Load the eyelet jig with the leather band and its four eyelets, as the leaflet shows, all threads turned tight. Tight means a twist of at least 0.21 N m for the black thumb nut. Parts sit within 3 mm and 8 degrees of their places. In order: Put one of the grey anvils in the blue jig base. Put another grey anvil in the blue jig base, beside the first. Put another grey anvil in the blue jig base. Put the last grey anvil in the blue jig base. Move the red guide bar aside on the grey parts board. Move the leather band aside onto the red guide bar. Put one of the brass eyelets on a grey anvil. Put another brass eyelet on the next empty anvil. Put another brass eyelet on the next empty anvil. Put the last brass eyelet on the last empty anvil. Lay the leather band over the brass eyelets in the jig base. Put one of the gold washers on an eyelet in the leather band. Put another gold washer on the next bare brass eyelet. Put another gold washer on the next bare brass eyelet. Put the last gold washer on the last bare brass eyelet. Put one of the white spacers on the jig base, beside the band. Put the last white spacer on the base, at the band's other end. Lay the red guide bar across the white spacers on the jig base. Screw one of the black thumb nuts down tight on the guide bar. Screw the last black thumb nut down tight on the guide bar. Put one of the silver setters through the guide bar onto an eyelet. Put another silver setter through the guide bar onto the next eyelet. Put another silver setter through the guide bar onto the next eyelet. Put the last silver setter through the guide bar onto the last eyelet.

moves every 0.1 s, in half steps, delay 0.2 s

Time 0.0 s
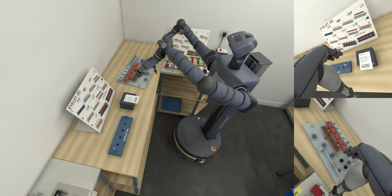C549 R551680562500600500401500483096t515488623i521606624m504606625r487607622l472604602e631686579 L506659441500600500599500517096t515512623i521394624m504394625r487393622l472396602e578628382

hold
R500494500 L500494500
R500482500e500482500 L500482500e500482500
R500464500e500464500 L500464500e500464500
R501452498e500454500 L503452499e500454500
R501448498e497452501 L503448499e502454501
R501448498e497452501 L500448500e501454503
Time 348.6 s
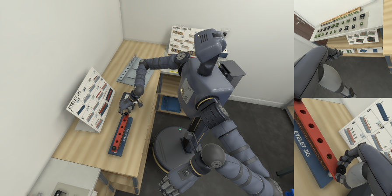C549 R467725405499600499404499473019t516528624i524561626m506564625r490543556l478542551e500683493 L531668284500600500591500542096t515512623i521394624m504394625r487393622l472396602e619662274

R501502503501498498500t502518495i498488496m500492497
R501502503502498497500t501508498i499495498m500496499
R490502501502496497500t500499500i500501500m500501500
R483502493501492498500t500498500i499502500m500502500
R491500474502488501500t500499500i500504500m500504500
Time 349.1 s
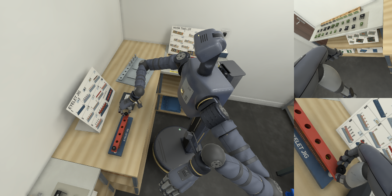C549 R467725405500600500404500474021t516526624i525561626m506563625r490543556l478542551e500683493 L531668284500600500591500542096t515512623i521394624m504394625r487393622l472396602e619662274

R506500458500488500500i500503500m500502500e486498471
R530502470500488500500t501504499e493500486
R548500496500488500500t500503499i500503500r500499502l500499501e506502509
R533498522500488500500t500502500r500498504l501498503e514496533
R502498540500490500500r500496505l501498506
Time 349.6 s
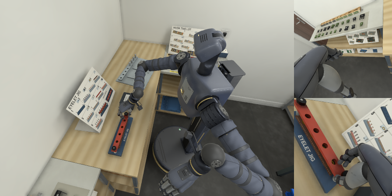C549 R471726400500600500407500464026t516525624i524565626m506566625r490543556l478542551e498683490 L531668284500600500591500542096t515512623i521394624m504394625r487393622l472396602e619662274

R482502548500490500500m499499500r500498506
R475504555500492500500t499501500m498493498
R478504555501492498500m497487497r500500502
R478504550501492498500i498494499m499488497r500501501 L501496506
R470502516500490500500i497489498m500497499
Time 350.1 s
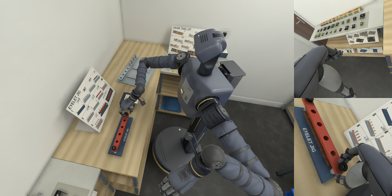C549 R468725410500600500411500455030t515527624i526576627m506568625r490540563l479539557e503679502 L531668284500600500591500542096t515512623i521394624m504394625r487393622l472396602e619662275

R463500475500488500500i498491498m500501500
R482498452500488500500i499498500m500503501r500500501l500500501 L499502497
R510500449500490500500i500501500r500500502l500500502e479502464
R528500451500490500500
R538498454499490502500t507503500
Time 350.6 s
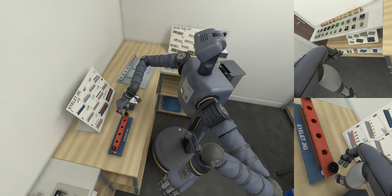C549 R463726407500600500415500447025t512526624i523565625m506566625r490541564l479539558e501678499 L531668284500600500591500541096t515512623i521394624m504394625r487393622l472396602e618662274

R547498474499490502500t510508500 L502500497
R547502505500490500500t505507499
R522502532500490500500t501502500
R491500542500490500500t499500500
R471500543500490500500 L499498504
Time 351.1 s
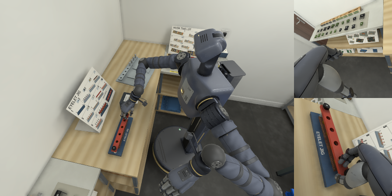C549 R474726401500600500420500439024t517528624i523567625m506566625r490541565l478539559e501679499 L531668284500600500591500542096t515512623i521394624m504394625r487393622l472396602e619662274

R462502546501492498500t499499500
R462504549501492498500m498488496 L495500504
R463504545502494501500m499487496
R466502511500492500500i498489499m500496499
R471498468500490500500i499491499m500501501
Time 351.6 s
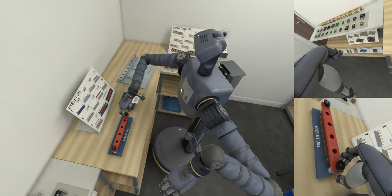C549 R465726412500600500427500432027t515527624i524572626m506565624r490541565l478539559e505675507 L531668284500600500591500542096t515512623i521394624m504394625r487393622l472396602e619662274

R494498448500490500500i500498500e472498462 L502502497
R524500451500490500500i500501500
R540500462500490500500
R551500467498488499500t507504500
R552500487500490500500t510509500i500501500
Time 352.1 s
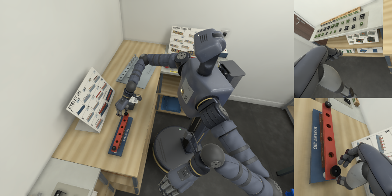C549 R466726403500600500434500425032t507519624i524566625m506566625r490541565l478539559e500675500 L531668285500600500591500541096t515512623i521394624m504394625r487393622l472396602e618662274

R545500516500490500500 L502502494
R514500533500490500500t500501500 L499500497
R482500538500490500500
R462500535500490500500
R451502537500492500500
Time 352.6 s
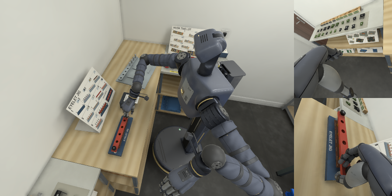C549 R474726405500600499442499418027t516527624i524567625m508571626r490541565l478539559e503674505 L532668284500600500591500542096t515512623i521394624m504394625r487393622l472396602e619662274

R449504536501492498500m498489497
R453504534503492499500m499488497 L497498508
R464504503502492501500i498490499m500496499
R480502465500492500500i499491499m500501500
R509498451500490500500i500498500 L502502494
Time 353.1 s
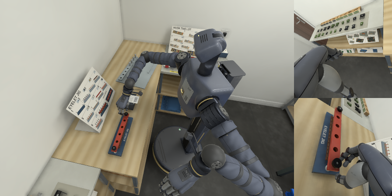C549 R462726411500600500450500414024t515527624i524568625m506564625r490541565l478539559e503671506 L531668285500600500591500542096t515512623i521394624m504394625r487393622l472396602e618662274

R534498460500490500500i500501500e488500482 L502502494
R551500471500490500500
R558500479498490499500
R555498501498488499500t509509499
R536500529500490500500
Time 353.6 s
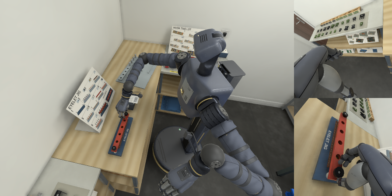C549 R470726402500600500458500409029t513523625i524566625m506567625r490541565l478539559e500672501 L531668285500600500591500541096t515512623i521394624m504394625r487393622l472396602e618662274

R504502537500490500500t501501500
R473500530500490500500t499499500
R454500522500490500500
R444502523502492501500
R446504524m498488498
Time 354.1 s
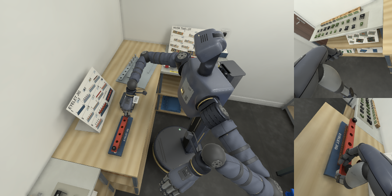C549 R472726407500600499467500406029t516527624i524567625m508575627r490541565l478539559e502671506 L532668284500600500591500542096t515512623i521394624m504394625r487393622l472396602e619662274

R449502521m499488497 L497498505
R467502495i498490498m500496499
R490500462i499491498m500501500e477500466
R518498455i500498500 L502502497
R537498470i500501501m500502501
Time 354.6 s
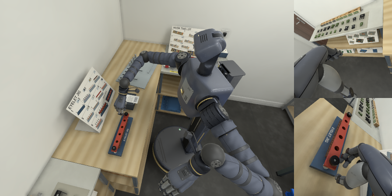C549 R461726408500600500469500405024t515527624i524567625m506564624r490541565l478539559e499670502 L531668285500600500591500542096t515512623i521394624m504394625r487393622l472396602e618662274

R532500488
Rt507504500i500501500
Rt509507500
Rt509509500
Rt508510500
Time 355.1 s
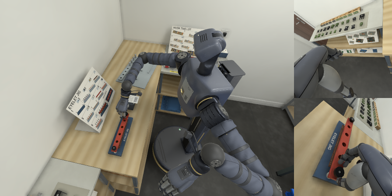C549 R466726404500600500469500405031t511521625i524567625m506567625r490541565l478539559e499670501 L531668285500600500591500541096t515512623i521394624m504394625r487393622l472396602e619662274

Rt507512499
Rt507514498
Rt506515498
Rt505516497
R501500491t504517497
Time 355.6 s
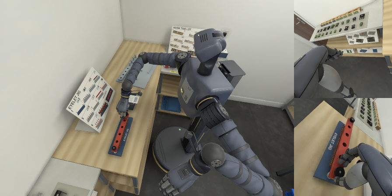C549 R466726404500600501469501405031t516521626i524567625m506567625r490541565l478539559e499670501 L531668285500600500591500542096t515512623i521394624m504394625r487393622l472396602e619662274

R513500487t503518496
R535500480t502519496
R542500495t500519495
R537500525t498507498
R514500541t496492502
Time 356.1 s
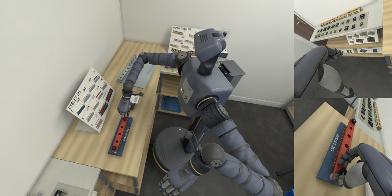C549 R472726402500600500469500405014t519538622i524567625m506567625r490541565l478539559e499671502 L531668284500600500591500542096t515512623i521394624m504394625r487393622l472396602e619662274

R483500532t497488503
R461500519t497490502
R446502516m499497499
R442504521m498491497
R447504525m498489497 L497498505
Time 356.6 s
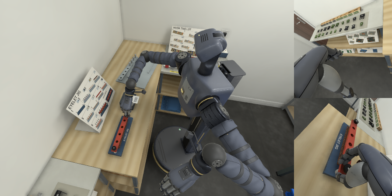C549 R470726407500600500470500405028t516528624i524567625m508576628r490541565l478539559e502670506 L532668284500600500591500542096t515512623i521394624m504394625r487393622l472396602e619662274

R461502508i498492499e489492488 L498496506
R480502472i498490498m500499500
R506500451i500497499m501502500
R534500460i500501500m501502501
R549498477
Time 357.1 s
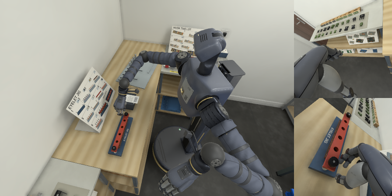C549 R462727405500600500469500405023t515527624i523565625m506565625r490541565l478539559e499670501 L531668285500600500591500542096t515512623i521394624m504394625r487393622l472396602e618662274

R559500484t505502500
R559500499t511507500
R546498521t510511499
R515500534t502503500
R480500530t499500500
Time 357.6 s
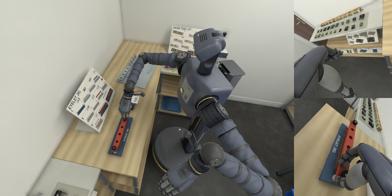C549 R473726403500600500469500405026t515526624i523567625m507567625r490541565l478539559e501671504 L531668285500600500591500542096t515512623i521394624m504394625r487393622l472396602e619662274

R459502521
R447502518500500500500 L500500500
R445502521m498491497
R447502525i500498500m498488497e496488499
R459502506i498492499m499493498 L497498508
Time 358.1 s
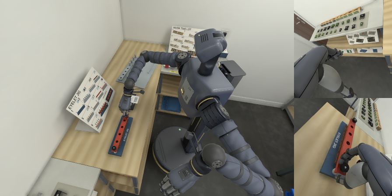C549 R468726408500600499471500404030t516527624i525572626m507573627r490541565l478539559e502670506 L532668284500600500591500542096t515512623i521394624m504394625r487393622l472396602e619662274

R480502472i498490498m499500500
R507500454i499496499m500502500 L501500498
R532498464i501500500m500503501
R550500476
R560500483
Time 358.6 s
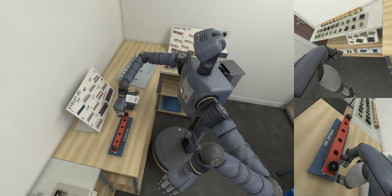C549 R462727404500600500470500405024t514526624i523565625m506566625r490541565l478539559e498670501 L531668284500600500591500541096t515512623i521394624m504394625r487393622l472396602e619662274

R557500497t510508500i500501500
R545500523t508511499
R514502536t502503500
R480500530t499500500
R459500521
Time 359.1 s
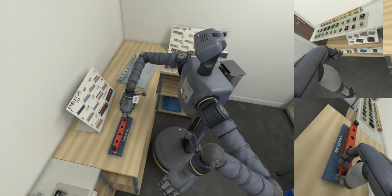C549 R475727405500600500470500405024t517528624i524567625m506567625r490541565l478539559e502670506 L531668284500600500591500542096t515512623i521394624m504394625r487393622l472396602e619662274

R449500519
R445504521t499499500m499490497e494486498
R447504522m499488497e494486498
R459502506i498492499m500493498e490498486 L498498506
R479500474i498490499m500499500e481506468
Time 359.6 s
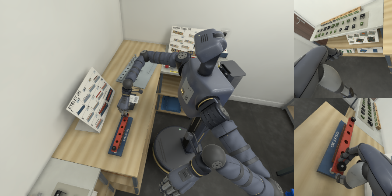C549 R465726409500600500470500405029t515527624i526575626m506568625r490541565l478539559e501668505 L531668284500600500591500542096t515512623i521394624m504394625r487393622l472396602e619662274

R507500454m500502501
R533500462i499500500
R552500477i500501500 L502500497
R559500484t505503500i500502500m500501500
R557500497t511507500
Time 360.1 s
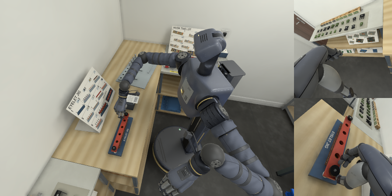C549 R464727403500600500470500405028t508523624i523565625m506566625r490541565l478539559e498670501 L531668284500600500591500541096t515512623i521394624m504394625r487393622l472396602e619662274

R546498521t511511499
R515500534t503504500
R481500528t499500500
R459500521
R449500519
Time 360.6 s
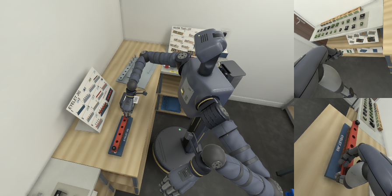C549 R474727407500600500470500405025t517528624i523567625m507569626r490541565l478539559e502670506 L532668284500600500591500542096t515512623i521394624m504394625r487393622l472396602e619662274

R438502524m498494498
R443506524i500499500m497488497
R453504509i498493499m499490497e489492488 L496498507
R479500474i498490498m500498500
R507500454i499495499m500502501
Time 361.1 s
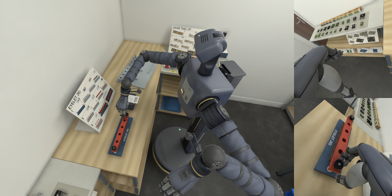C549 R462727410500600500470500405025t515527624i524569626m506565625r490541565l478539559e500668505 L531668284500600500591500542096t515512623i521394624m504394625r487393622l472396602e619662274

R534500460i500499500m500503501
R538500490i501501500
R528500516i501502501
R515498520t509504500
Rt507504500
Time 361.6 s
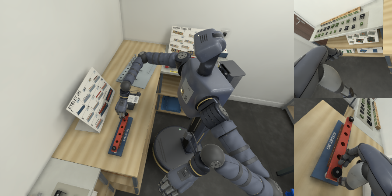C549 R466727404500600500470500405028t509523624i524565625m506567625r490541565l478539559e499669503 L531668284500600500591500541096t515512623i521394624m504394625r487393622l472396602e619662274

R500500500t501501500
Ri499499499
hold
Rt498500500
Rt499500500
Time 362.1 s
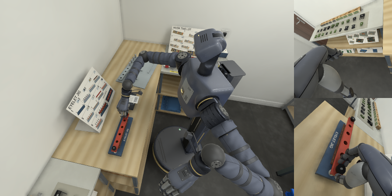C549 R467727406500600500470500405025t516527624i524567625m506567625r490541565l478539559e500669504 L531668284500600500591500542096t515512623i521394624m504394625r487393622l472396602e619662274

R499500502i500499500
hold
R499498502
hold
hold
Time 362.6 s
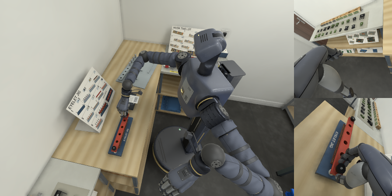C549 R467727406500600500470500405026t515527624i524568625m506567625r490541565l478539559e500669504 L531668284500600500591500542096t515512623i521394624m504394625r487393622l472396602e619662274

Rt500505500i500499500m500495500
hold
Rt500505500m500495500
Rt501508498i499495499m500496498
Rt502521493i499488497m500490495r500500498l500500498
Rt504532486i498483494m499485492r500500497
Rt504533485i498482494m499484492l501500497
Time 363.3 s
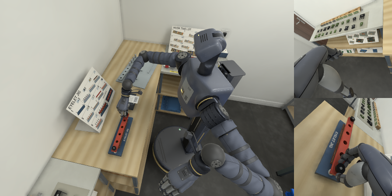C549 R467727406500600500470500405020t515531624i524566625m506564625r490541564l478540558e500669504 L531668284500600500591500542096t515512623i521394624m504394625r487393622l472396602e619662274

Rt504533485i497481494m500484493r500500497
Rt503525490i497484495m501489496r500500497l501501498
Rl501501498
Rt504528488i497482494m499487495r500500497l500500498
R503500499500504500500t505533485i497480493m499485493l500500498
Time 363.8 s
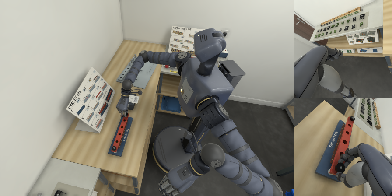C549 R467727406500600500469500405018t515532624i524566625m506563625r490541560l479540555e500669504 L531668284500600500591500542096t515512623i521394624m504394625r487393622l472396602e619662274

R503500499500516500500r500501497l500500498
R503500499500530500500l500501498
R503500499500536500500l500501498
R502500501500538500500r499501498
R502500501502538501500
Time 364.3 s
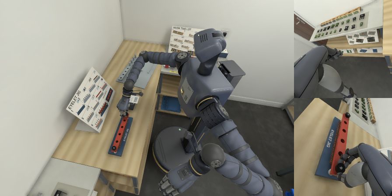C549 R467727406500600500453500412017t511532624i525565625m505563625r490542557l479541552e501670504 L531668284500600500591500542096t515512623i521394624m504394625r487393622l472396602e619662274

R500500500502536501500e497508493
R500500500500522500500t511532485m500484493r500501500l500501500
hold
Rt514533485
hold
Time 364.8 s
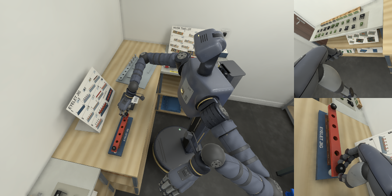C549 R467727406500600499434499425017t509532623i525564625m506563625r490543556l478542551e501672503 L531668284500600500591500542096t515512623i521394624m504394625r487393622l472396602e619662274

R499500502500502500500
R500500500500512500500
R500500500500522500500
R500500500500528500500t514534484i496481493
R500500500500528500500
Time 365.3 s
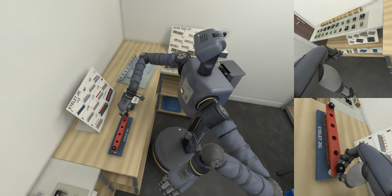C549 R467727406500600499428499430017t511532624i525565625m506563625r490543556l478542551e501673503 L531668284500600500591500542096t515512623i521394624m504394625r487393622l472396602e619662274

R500500500501520498500
hold
hold
R500500500502512501500t515534484
R502500501502524501500
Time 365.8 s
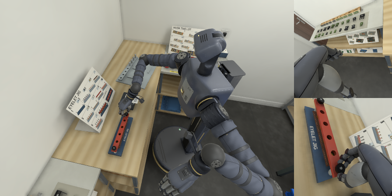C549 R467727406500600500420500440017t511532624i525565625m506563625r490543556l478542551e501675501 L531668284500600500591500542096t515512623i521394624m504394625r487393622l472396602e619662274

R502500501500530500500
R500500500500528500500t516534483
R500500500500518500500
Rt517534483i495480492
Ri496478492m500493497 L501500498
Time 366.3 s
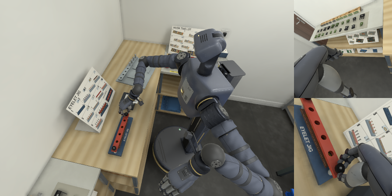C549 R467727407500600500409500459014t514533624i525566625m506556623r490543556l478542551e500678498 L531668285500600500591500542096t515512623i521394624m504394625r487393622l472396602e619662274

R504498491t513533484i496477491m500497499
Rt510525490i497481494m500501501
Rt503509497i498493498
Rt500499500i500501500m500500499
Rt500498500i500502500m500502500
Rt501497500i500503500m500503500
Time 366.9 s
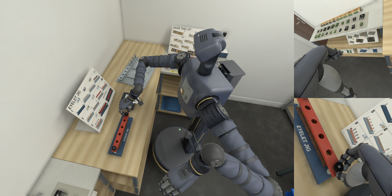C549 R467727407500600500409500459014t514532624i524568626m505553621r490543556l478542551e500678498 L531668285500600500591500542096t515512623i521394624m504394625r487393622l472396602e619662274

Rt501497500i500504500m500505501
Rt501491500i500509500m501517503r500499502l501498503
Rt501491500i500509500m501521504r500498506l500499503
Rt500494501m502522504r500499504l501498505
Ri500498500m501509502l500499502
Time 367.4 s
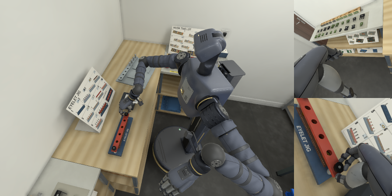C549 R467727407500600500409500459029t515525624i524575626m506563623r490542557l478541553e500678498 L531668285500600500591500542096t515512623i521394624m504394625r487393622l472396602e619662274

Ri500494500m500500501r500500502l500500502
Rt500501500m499495500l500500502
Rr500500502
Rm500498500r500500502
Rr500500502l500500502
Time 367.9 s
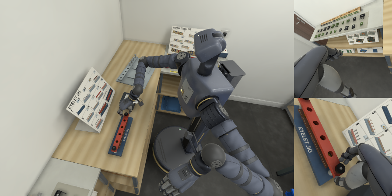C549 R467727406500600500409500459037t515521625i524573626m506573625r490541563l478540557e500678498 L531668284500600500591500542096t515512623i521394624m504394625r487393622l472396602e619662274

R500500500500498500500r500500502
R500500500500484500500
R500500500500470500500r500499501l501499501
R499500502500464500500r500499501e504476522
R499500502500462500500
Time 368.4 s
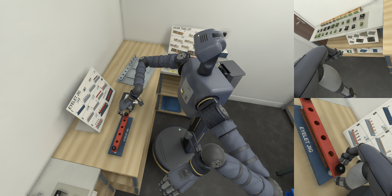C549 R467727406500600500413500452036t515522625i524572626m506572625r490541565l478540559e500677499 L531668284500600500591500542096t515512623i521394624m504394625r487393622l472396602e619662274

R498500499500462500500
R500500500498462499500
R500498500498462499500
R497500501500462500500
R500500500500462500500
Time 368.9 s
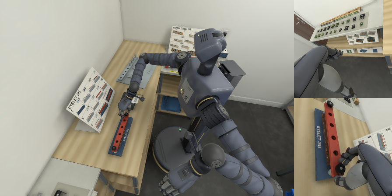C549 R467727406500600500437500422036t515522625i524572626m506572625r490540566l479539560e501671504 L531668284500600500591500542096t515512623i521394624m504394625r487393622l472396602e619662275

R500500500500464500500
R498498499497478501500
R498500499498492499500
R500500500500498500500
hold
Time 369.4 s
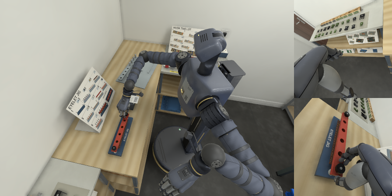C549 R467727406500600500458500409036t515522625i524572626m506572625r490540566l479539560e500669504 L531668284500600500591500542096t515512623i521394624m504394625r487393622l472396602e619662275

Rt500505500i500495500m500496500
Ri500494500m500495500
Rt500505500i500494500m500495500
Rt500505500i500494500m500495500
Rt500505500i500494500m500495500
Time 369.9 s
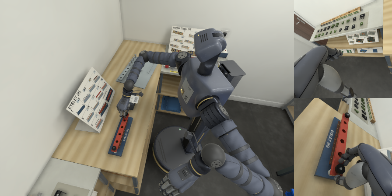C549 R467727406500600500458500409026t515526625i524567626m506568625r490540566l479539560e500669504 L531668284500600500591500542096t515512623i521394624m504394625r487393622l472396602e619662275

Rt499500500i500499500m500495500
Rm500495499
Rt500509498i499493498m500497499
Rt502522493i498486496m500492496r500500498l500500498
R501500503t503528490i498484495m499489495r500500497l501500497
hold
